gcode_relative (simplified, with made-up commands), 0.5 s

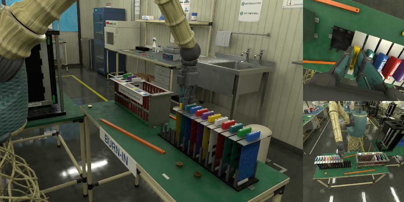R 722 -456 198, 0 -1 -100, -18 -98 0, 12. Base. Camera -84 -1080 538, 65 69 -32, 73 -68 4

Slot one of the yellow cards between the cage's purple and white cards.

G91 G1 X-0.4 Y0.2 Z12.7 A0.0 B0.0 C0.0 S0.0
